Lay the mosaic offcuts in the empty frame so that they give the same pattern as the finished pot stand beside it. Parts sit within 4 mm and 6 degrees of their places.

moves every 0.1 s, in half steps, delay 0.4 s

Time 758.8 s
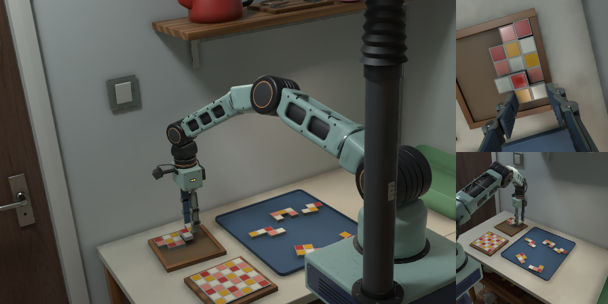C522 R459704632500600500459500591048e520599580

R500512500
R500512500
R500514500
R500514500
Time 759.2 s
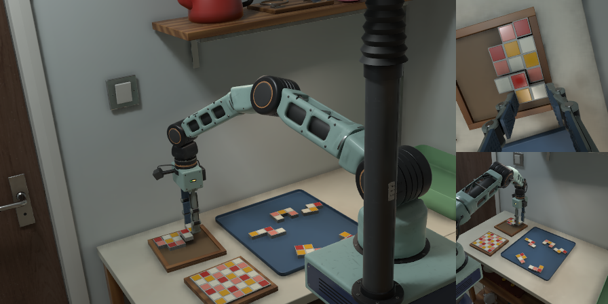C522 R459705632500600500460500591048e520599580

R500510500
R498506502
hold
hold
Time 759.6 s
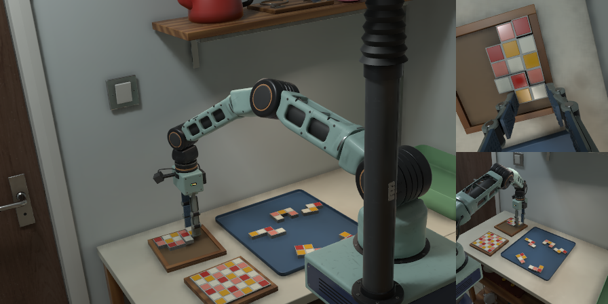C522 R459708632500600500460500591048e519601580

hold
R500502500500500500510
R500502500500500500506
hold
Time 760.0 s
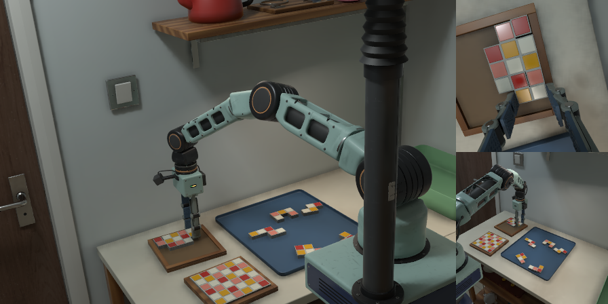C522 R459709632500600500459500591048e519602580

hold
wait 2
R500498500
R500484500
R502470502
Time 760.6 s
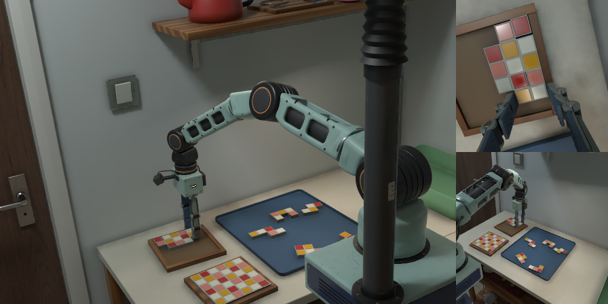C522 R459709632500600500459500591054e519602580

R517468506
R535476511500502500507
R558482516500504500500
R580484523500504500500
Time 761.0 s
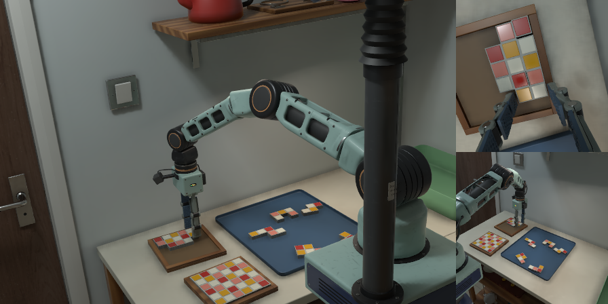C522 R459706633500600500459500591054e519600580

R593488526500504500500
R601492529500504500500
R601496527498506500500
R603498530
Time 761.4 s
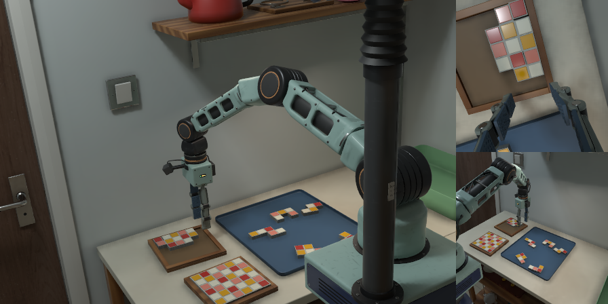C522 R468702635500600500461500592061e524594581

R603500530500504498500
R603500530500506498500
R601500527500506500500
R603500532500504500500
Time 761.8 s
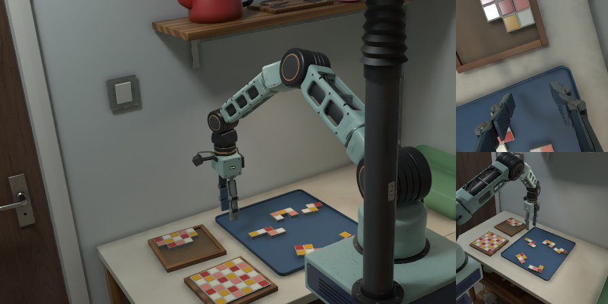C522 R490700641499600500465500594061e538585584

R603500530500504498500
R601502529500506498500
R601502529500506500500
R601504529500504500500
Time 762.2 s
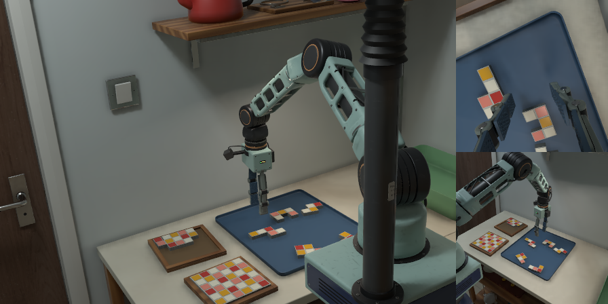C522 R515700648500600500468500595061e554581587

R591506526500504500500
R576510522500504500500
R560514518
R541514511500502498500
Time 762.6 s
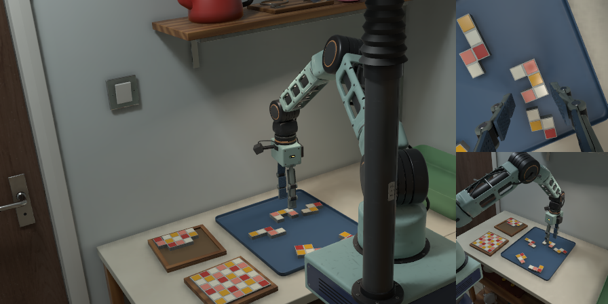C522 R535701654500600500472500596061e563580588

R519512507
R506510501
hold
R500502500
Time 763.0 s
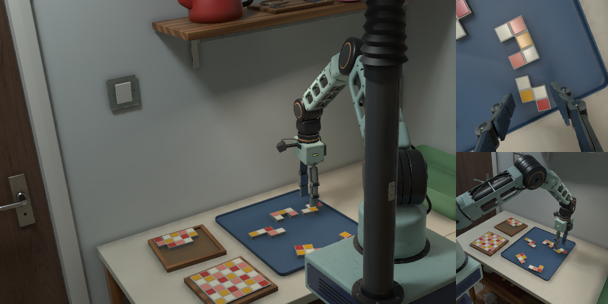C522 R551703658500600500474500597061e573583590

hold
hold
R500512500
R502524500
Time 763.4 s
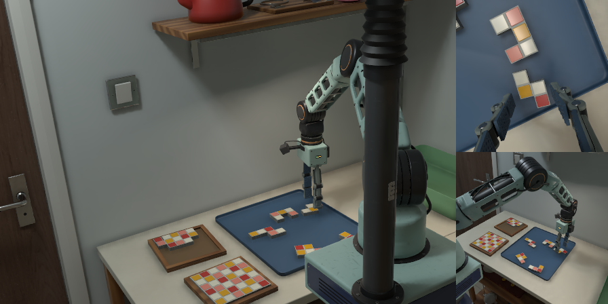C522 R552705658500600500474500597061e573584590

R502524502
R500516502
R498510500
R500506500
hold
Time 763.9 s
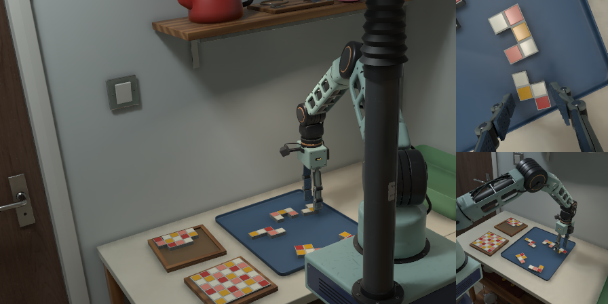C522 R552708659500600500474500597061e572587591

R500500500500502500477
hold
hold
hold
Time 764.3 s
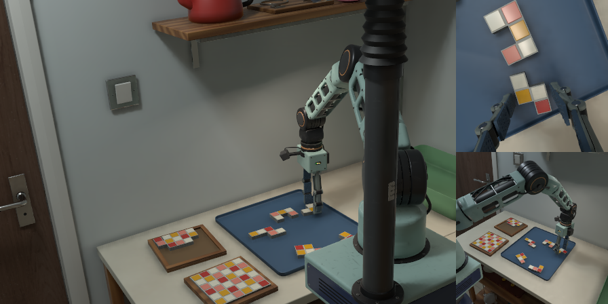C522 R552710659500600500474500597061e572588591

hold
hold
R500496500
R500484500
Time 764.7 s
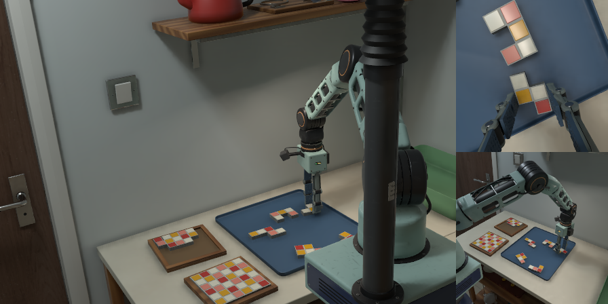C522 R552710659500600500475500597048e572588591

R498468498
R485464492500506500500
R466468483500512500500
R443474472500520500500
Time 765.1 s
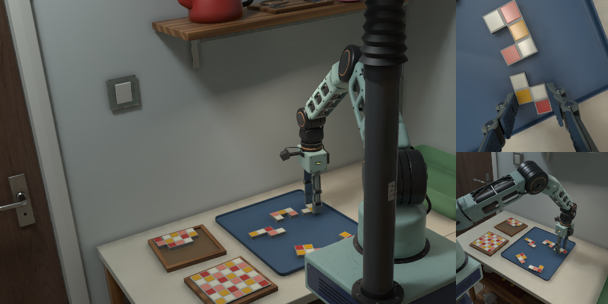C522 R552709659500600500475500597048e572587591

R426476466498528500500
R413484458498532500500
R407492456498536500500e447482485
R405496455500536500500
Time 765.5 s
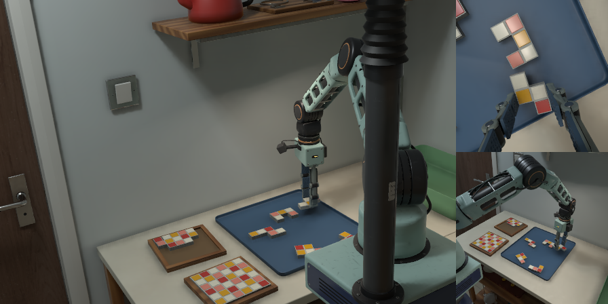C522 R548703657500600500479500598048e570582589

R403498455500536502500
R405500453498536502500
R407500456498536500500
R403500455500536500500
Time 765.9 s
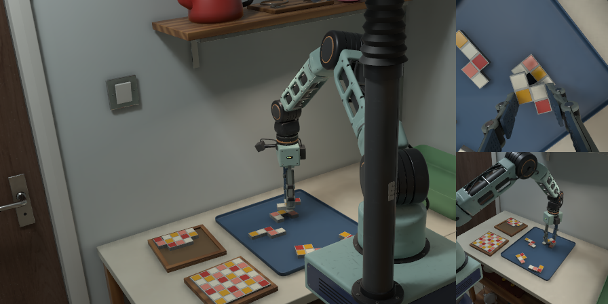C522 R530700649501600500502500600048e560576585

R405500455500536500500
R405500453500536500500
R407500456500536500500
R405500455500536500500
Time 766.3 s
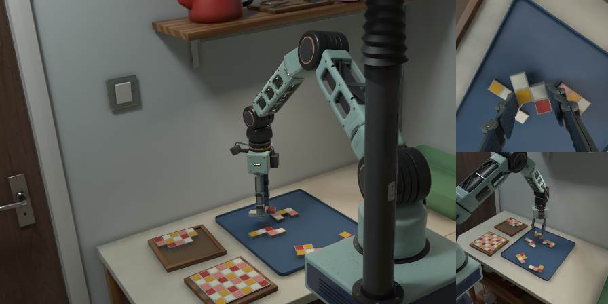C522 R510699639500600500529500596048e546574581

R405500455500536502500
R405500455500536502500
R405500455500536500500
R405502455500536500500
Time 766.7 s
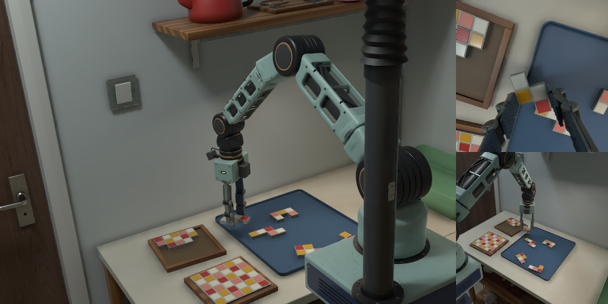C522 R486699628501600500557499582048e528576574

R407506456500536500500
R416510461500532502500
R428512466500528502500
R445514475500522502500
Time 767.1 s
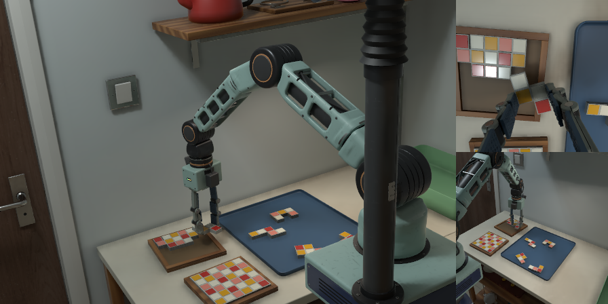C522 R468699620500600500575500566048e518579569

R462518481500514500500
R481516491500508500500
R494510497
hold
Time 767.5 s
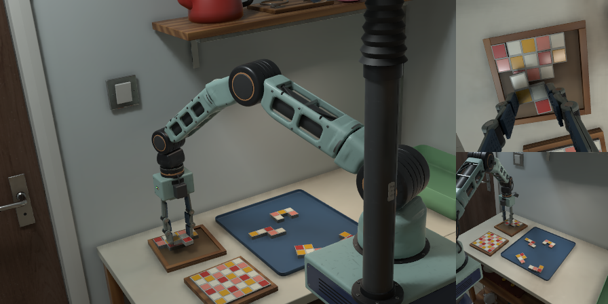C522 R448702610500600500590500544048e505587562

hold
hold
hold
R500504500
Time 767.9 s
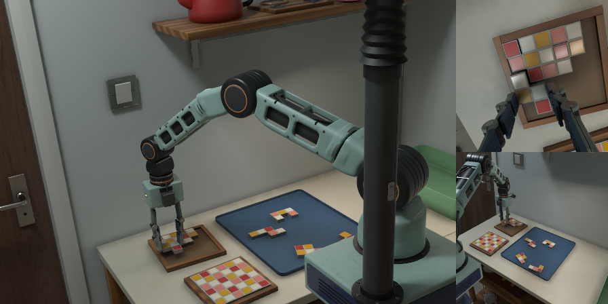C522 R444704608500600500592500540048e503590561

R500506500
R500510500
R500510500
R500512500
R500514502
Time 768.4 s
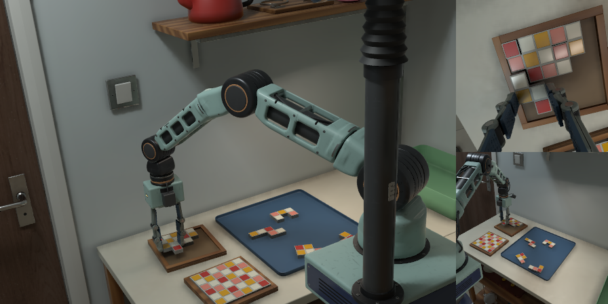C522 R445705608500600500592500540048e503590561

R498512502
R500508502
hold
hold
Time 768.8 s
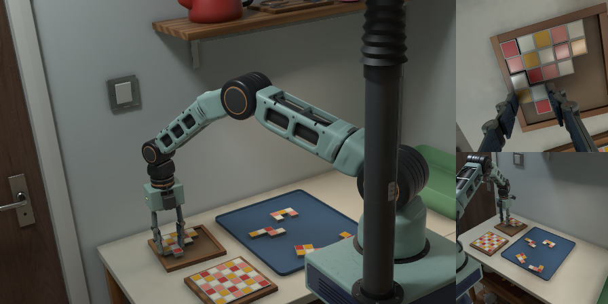C522 R445707608500600500592500540048e503591561

R500502500500500500510
R500502500500500500506
hold
hold
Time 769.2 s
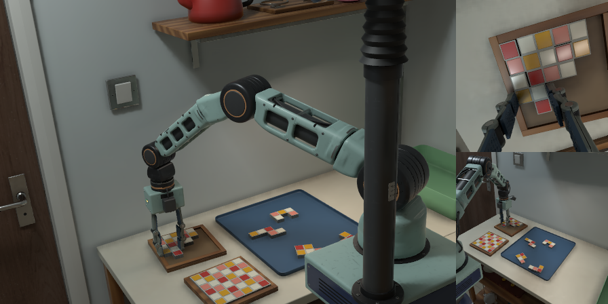C522 R444709609500600500592500540048e503593562

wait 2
R500500500
hold
R500492500
R500476500
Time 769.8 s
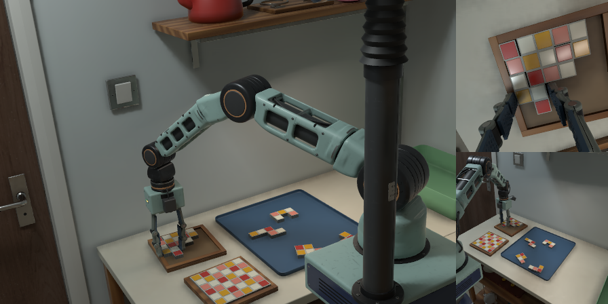C522 R444709609500600500592500540054e503593562

R508466501
R523472507
R545478514500500500532
R564482520
R579486525
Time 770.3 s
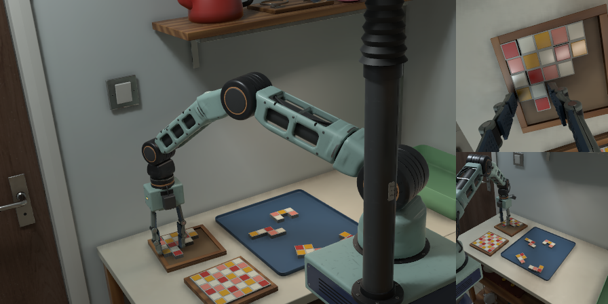C522 R445705609500600500592500540054e504590561

R589492526
R593496528
R593498528
R595498529500498498500
